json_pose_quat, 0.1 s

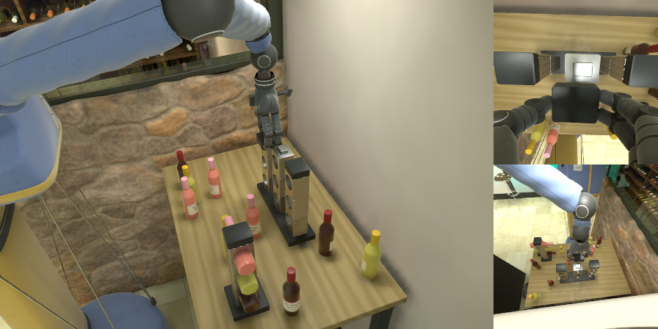R 790 -123 342, -1 0 -100, -4 -100 0, 62, tips 0 -43 176, 15 41 178, -15 41 178. Base. Camera 465 -1070 1010, 20 77 -61, 95 -31 -8
{"arm": {"position": [0.790, -0.123, 0.342], "rotation": [0.002, 1.000, -0.022, -0.007], "gripper": 0.062, "thumb": [0.000, -0.043, 0.176], "index": [0.015, 0.041, 0.178], "middle": [-0.015, 0.041, 0.178]}, "base": [0.000, 0.000, 0.000]}

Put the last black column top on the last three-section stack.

{"arm": {"position": [0.825, -0.132, 0.334], "rotation": [0.002, 1.000, -0.011, 0.000], "gripper": 0.047, "thumb": [0.000, -0.022, 0.172], "index": [0.015, 0.025, 0.175], "middle": [-0.015, 0.024, 0.175]}}
